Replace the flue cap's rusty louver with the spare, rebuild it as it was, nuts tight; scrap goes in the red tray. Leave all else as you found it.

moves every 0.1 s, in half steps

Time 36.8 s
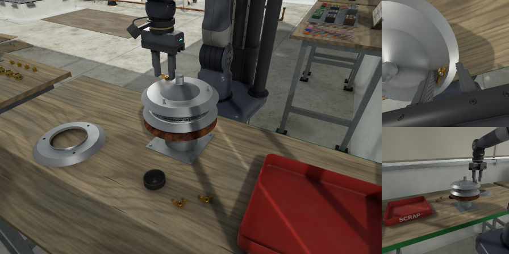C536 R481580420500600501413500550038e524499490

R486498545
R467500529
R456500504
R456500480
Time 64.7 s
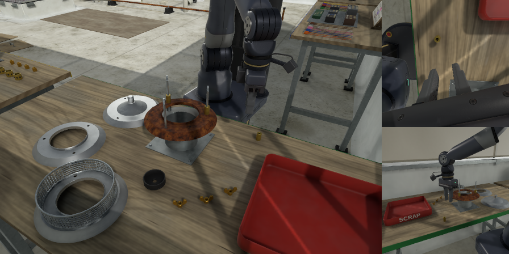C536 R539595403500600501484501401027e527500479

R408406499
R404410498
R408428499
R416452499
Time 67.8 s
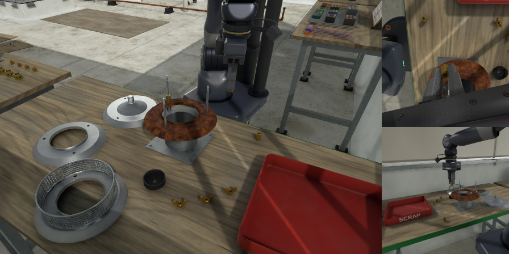C536 R528579397500600502484502401013e525500479

R585590474
R581592475
R575596476
R567604479
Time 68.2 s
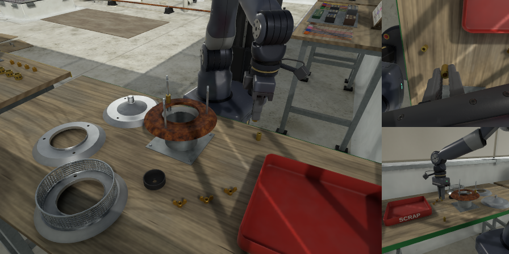C536 R546600391499600502484502401013e531504465

R554604484
R531594492
R510574498
R498550500
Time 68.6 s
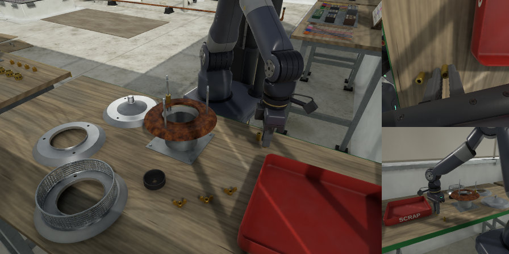C536 R553619389500600502484502401013e536509453

R498532500
R498516500
hold
hold
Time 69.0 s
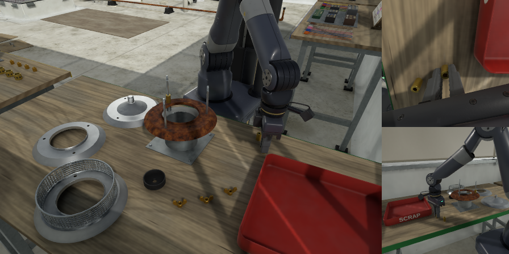C536 R553624389500600501484501401014e536510451

R498502502500500500513
hold
hold
hold
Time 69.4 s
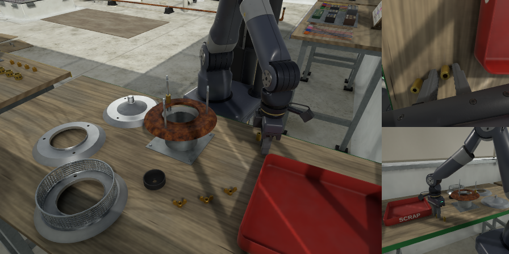C536 R553624389500600501484501401027e536510451

R498490500
R498474500
R498446502
R496418503
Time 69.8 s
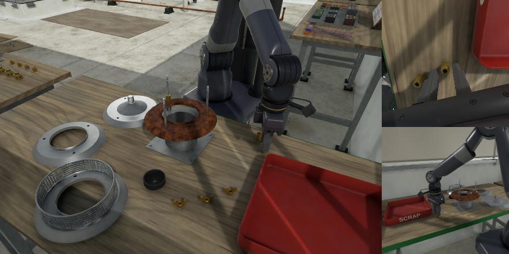C536 R553618389500600501484501401027e535508454

R485400507
R466392516
R444394525
R425406532
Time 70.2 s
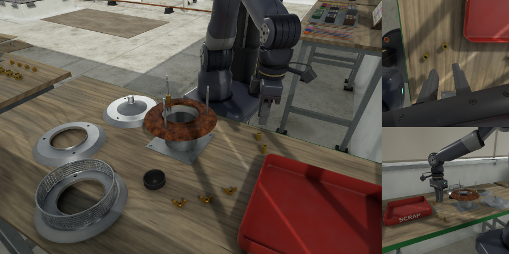C536 R546596392500600501484501401027e530503468

R413420537
R406432540
R398440544
R395448546
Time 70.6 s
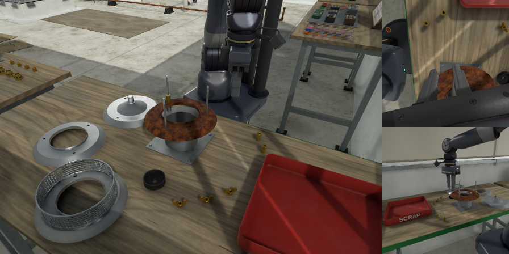C536 R526580400501600501484501401027e525500482

R392454545
R390458545
R389464547
R387472548
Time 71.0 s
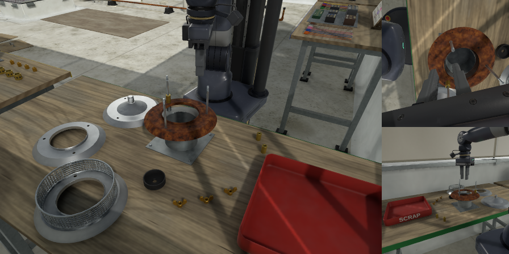C536 R503571410501600501484501401027e524499491

R392490543
R405514538
R432548527
R462582513
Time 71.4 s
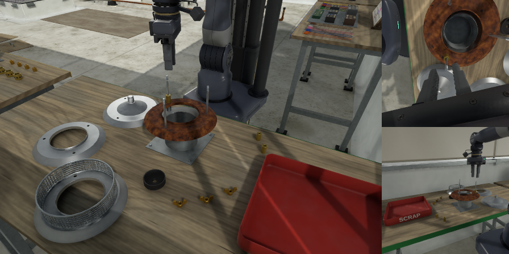C536 R484573418501600501484501401027e524499490

R487600505
R496598501
R498580500
R498556500
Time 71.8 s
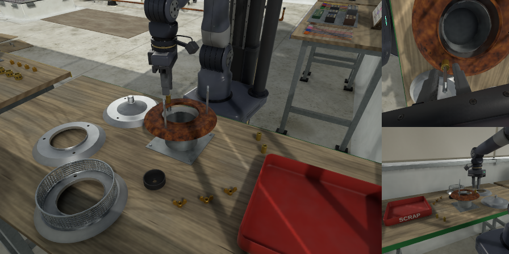C536 R482593418501600502484502401027e521500485

R500532500498500500484
R500512502
hold
hold
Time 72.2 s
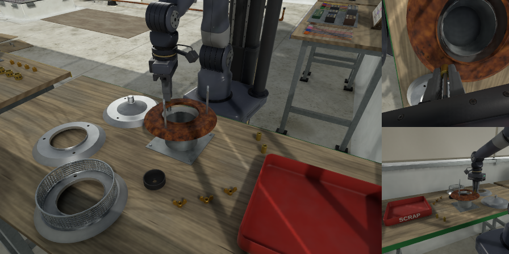C536 R482598419501600501484501401014e520500484

hold
hold
R500482500
R500462500
R500434502
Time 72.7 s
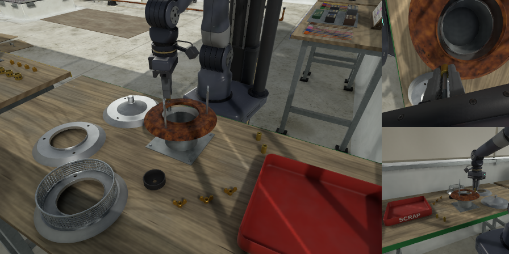C536 R482594418501600501484501401013e521500485

R500408502
R500396502
R500396502
R508414499
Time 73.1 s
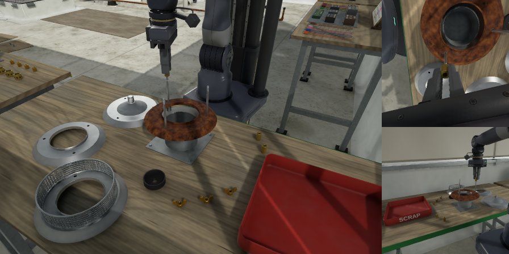C536 R482573418500600501484501401014e524499491

R523440492
R555472479
R587498465
R602518458
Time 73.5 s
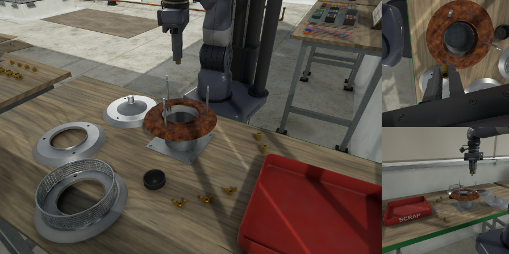C536 R494565414500600501484501401013e525499492

R610530455
R612540457
R610544457
R612546455
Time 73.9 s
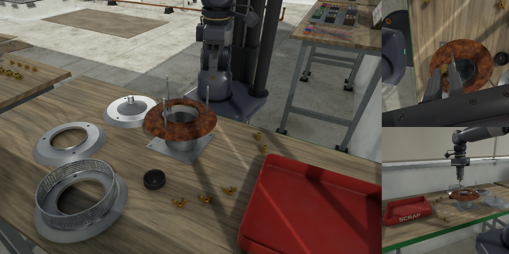C536 R517573404500600501484501401013e525500487

R610548455
R608552457
R606556458
R602560458
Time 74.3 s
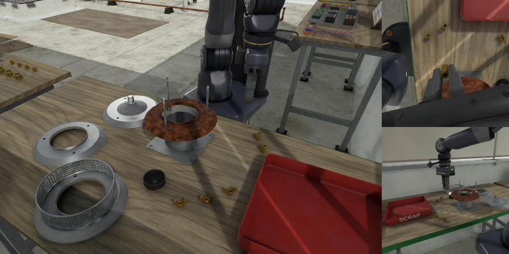C536 R541584395499600501484501401013e528501475

R596566460
R593576462
R583586466
R568600473
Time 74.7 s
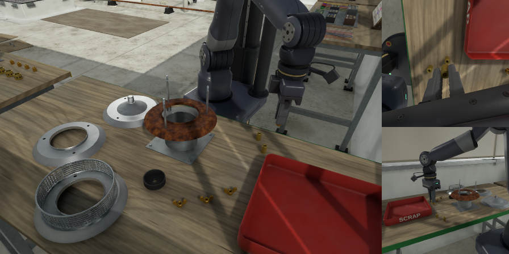C536 R561600387499600501484501401013e536506460

R547606481
R524596489
R506574497
R498550500
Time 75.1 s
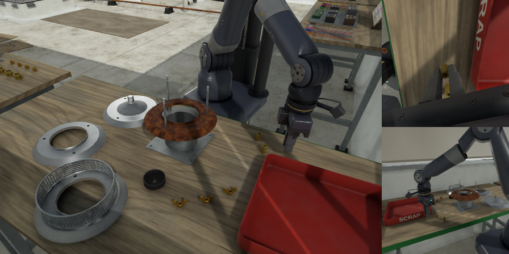C536 R567619384500600501484501401013e542512449

R498532502
R500516500
hold
hold
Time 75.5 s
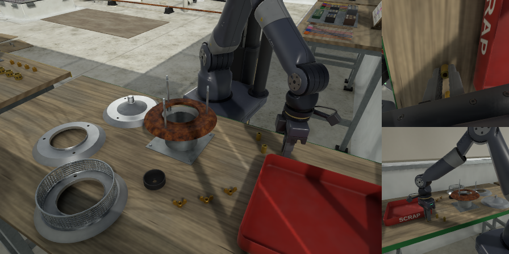C536 R567623384500600501484501401014e543514447

R498504502500500500513
hold
hold
R498498500
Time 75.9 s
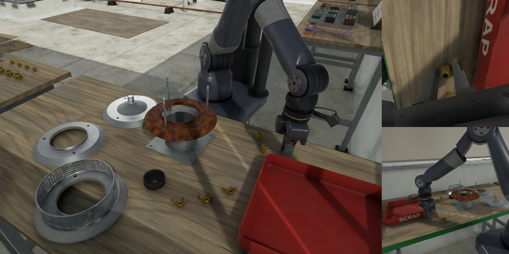C536 R567624384500600501484501401027e543514447

R498488500
R498472500
R493446505
R479418510
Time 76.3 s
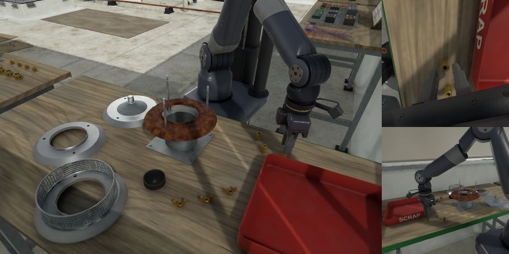C536 R566616384500600501484501401027e542512450

R459402520500500500487
R434404529
R418410538
R410420539
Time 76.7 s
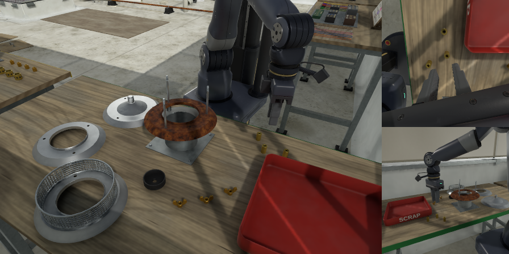C536 R552596391500600500484501401027e533504464

R404426542
R400432543
R397436546
R397440546
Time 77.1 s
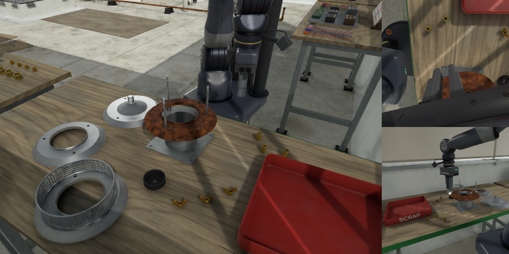C536 R530581400501600501484501401014e526500480

R395448546
R391460547
R389482547
R389510547
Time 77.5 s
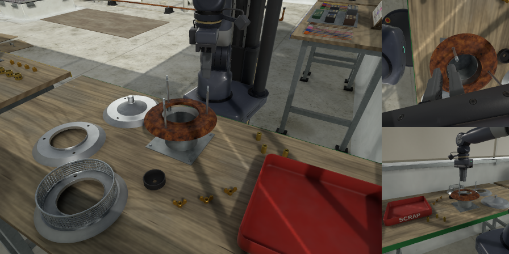C536 R508575410501600501484501401014e525499490

R404548540
R430586527
R456602516
R479592508
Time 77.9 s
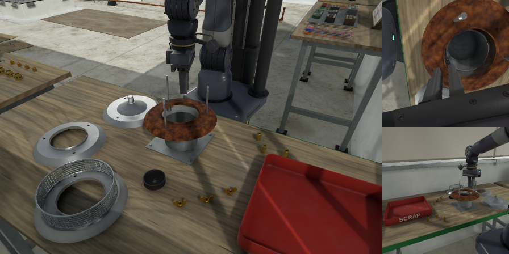C536 R495592415501600501484501401014e523500488

R493568503
R498546500
R500526500500500500486
hold
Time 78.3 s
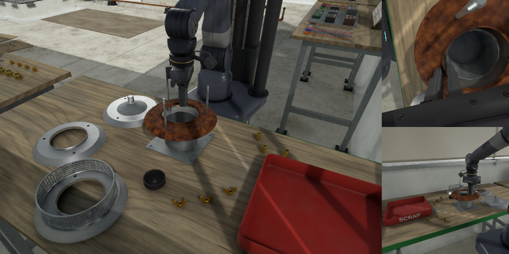C536 R494601415501600501484501401006e521500483

hold
hold
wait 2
R498484502
R498464502
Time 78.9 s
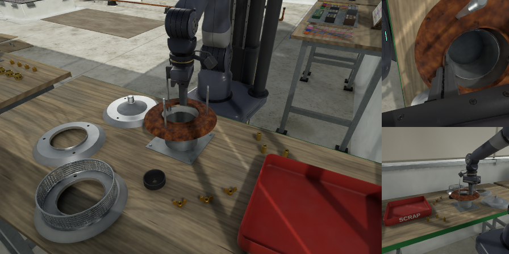C536 R494600416501600501484502401002e522500484

R500442500
R500428500
R500424502
R498424502
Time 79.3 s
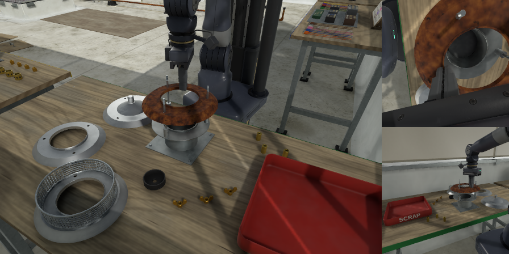C536 R494586416501600501484501401002e524499490

R498422500
R500422500
R502426500
R507432497
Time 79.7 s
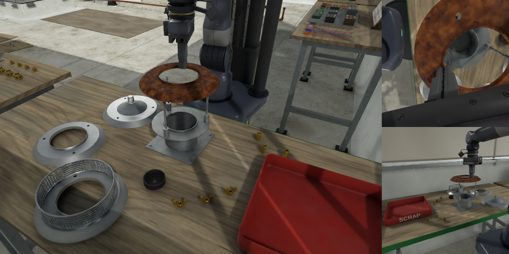C536 R494569415501600501484501401002e525499493

R528452474
R552472452
R573496431
R585510421
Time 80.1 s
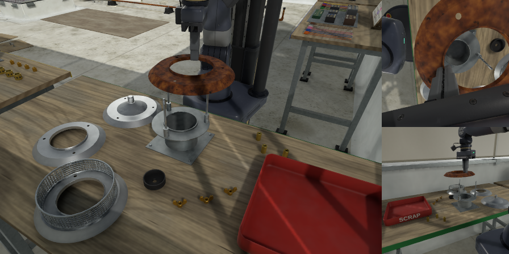C536 R505562406500600502484502401002e524500487

R588522416
R588526418
R588530418
R588532416
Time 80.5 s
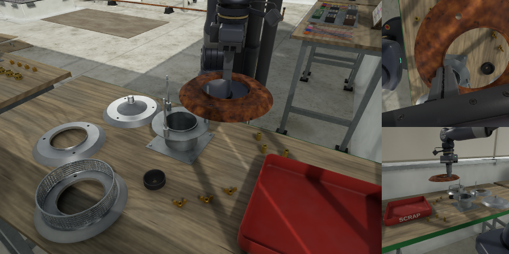C536 R524568388500600502484502401002e525502471

R586534417
R586536419
R585538421
R584542419
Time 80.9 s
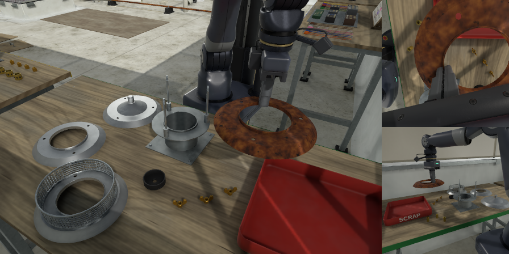C536 R543576370500600502484502401002e531509453

R583546421
R581550424
R578556426
R574568429
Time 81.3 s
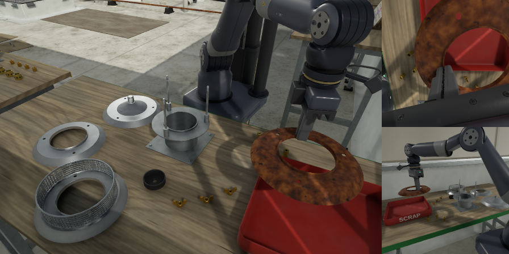C536 R561587353500600502484502401002e540522434

R559580444
R539586460
R519570480
R503544493
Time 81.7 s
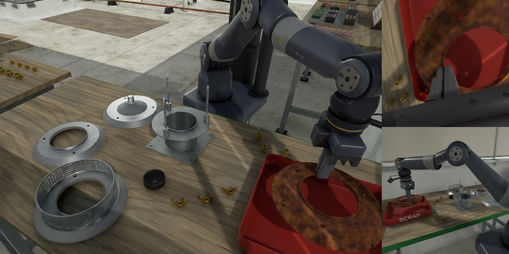C536 R570604344500600502484502401002e546534424

R498520500
hold
R498498502
hold
R498500502
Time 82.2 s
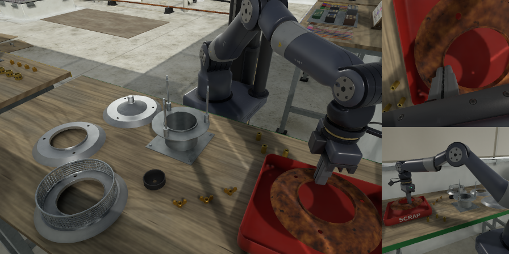C536 R570607344500600501484501401002e546534424

R498516502
R498534500
R500550500
R500556502
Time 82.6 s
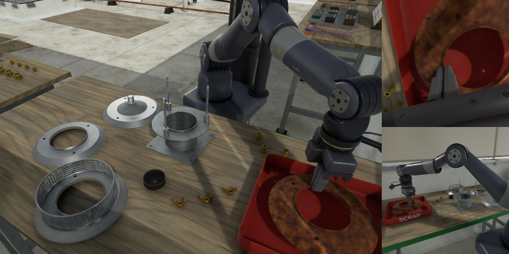C536 R570614344500600502484502401002e546536422

R500546502498500500500
R498530502
R498512502
hold
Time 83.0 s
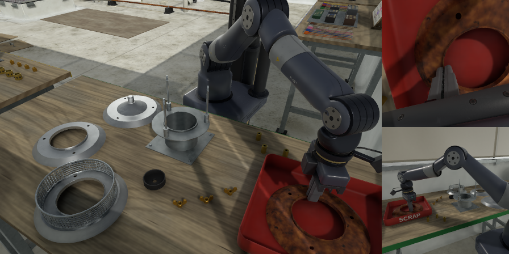C536 R570622344500600501484501401002e547538421

hold
R498498502
R498496502
hold
R500496502500500500512
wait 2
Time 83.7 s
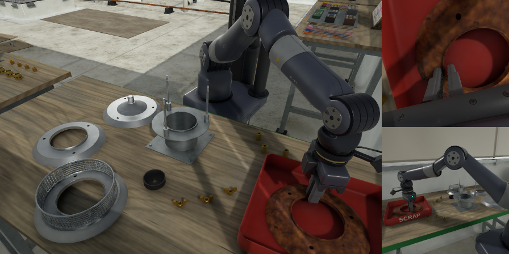C536 R570621344500600501484501401014e547538421

hold
R498496502
R498482502
R494462503
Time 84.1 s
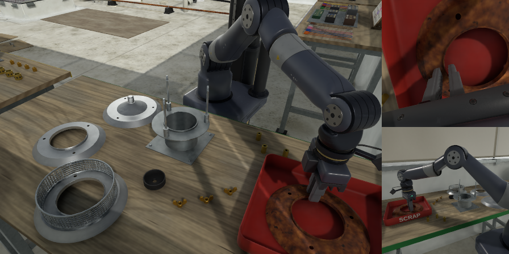C536 R570619344500600501484501401014e547537422

R478434510500504500500
R453414521500510500500
R429412532500514500500
R408422540500518500500
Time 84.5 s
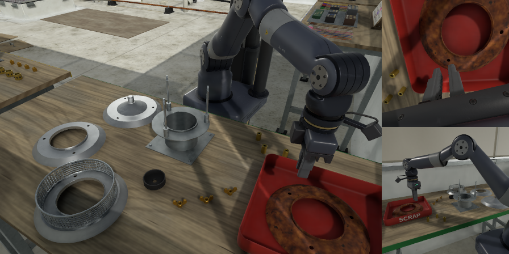C536 R558602349500600501477501403014e541528428

R396436544500522500500
R392444545500522500500
R390450545500522502500
R388454545502522502500
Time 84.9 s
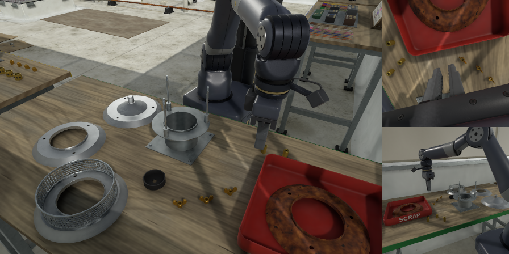C536 R535590358500600501461501408014e530516440

R389460547502522500500
R385462548500522500500
R387464548500522502500
R385466548500522502500
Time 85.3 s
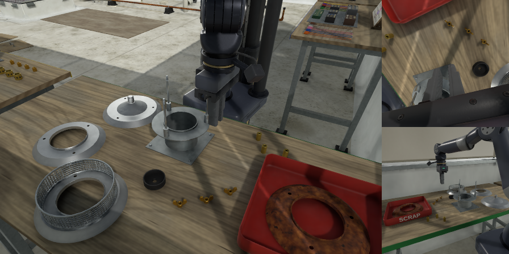C536 R511582368500600501446501416014e521510450

R387468548500522500500
R385470548500524500500
R383470548500524502500
R381474549500524502500
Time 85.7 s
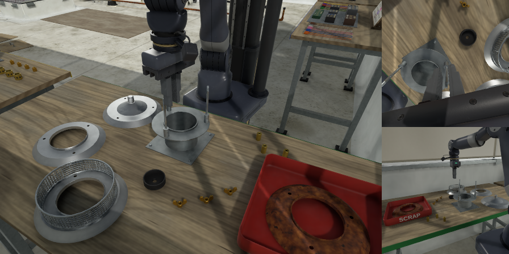C536 R486576378501600501432501427014e514507457

R385478548500522500500
R381482549500522500500
R381488549500524502500
R381494549500524502500
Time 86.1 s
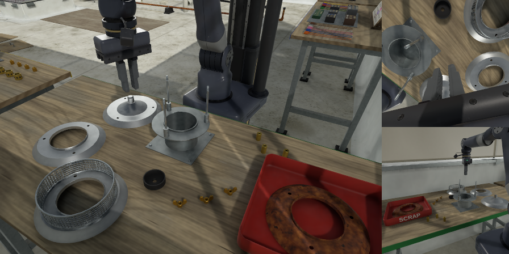C536 R460573388501600500420501440014e506508460

R383504548502524500500
R381514549500524500500
R388530545500522502500
R392546545500522502500
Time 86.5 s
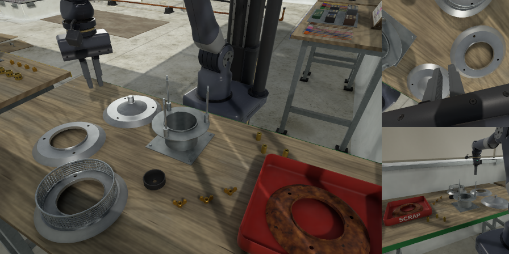C536 R435578399501600501411501455014e495511459

R405568538500518502500
R422586531500516502500
R445600523500512500500
R466602515500506500500
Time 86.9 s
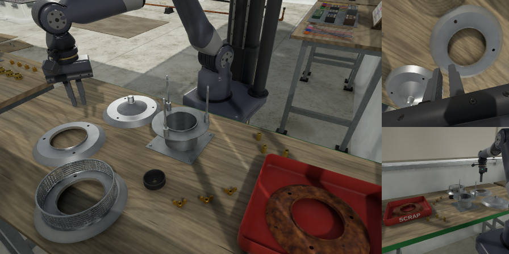C536 R420597405502600501407502465014e484517457

R485580507
R496550503
R500520502
hold
